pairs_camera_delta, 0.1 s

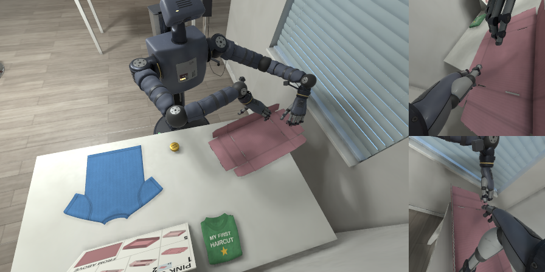R 268 -113 1015, 2 54 84, 100 7 -6, 96, tips 17 -29 115, 25 134 107, 4 120 118, -15 108 113, -31 100 97. L 483 -99 1069, -5 53 85, 28 -81 52, 0, tips 65 -96 79, 23 -81 105, 5 -84 111, -13 -78 106, -32 -69 91. Base. Camera 1677, 5 -53 -85

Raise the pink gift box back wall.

R: position x=-2 y=+23 z=-10 rotation rx=+0.4 ry=-5.8 rz=-7.1 thumb thumb_x=+0 thumb_y=-2 thumb_z=-2 index index_x=+0 index_y=+0 index_z=+0 middle middle_x=+0 middle_y=+6 middle_z=+0 ring ring_x=+0 ring_y=+5 ring_z=+1 little little_x=-1 little_y=+4 little_z=+0 | L: position x=+8 y=+22 z=-11 rotation rx=+0.4 ry=-3.1 rz=-5.1 thumb thumb_x=-1 thumb_y=+0 thumb_z=+0 middle middle_x=+0 middle_y=+0 middle_z=+0 ring ring_x=+0 ring_y=+0 ring_z=+0 little little_x=+0 little_y=+0 little_z=+0 | base forward=+0 left=+0 turn_left=+0.0
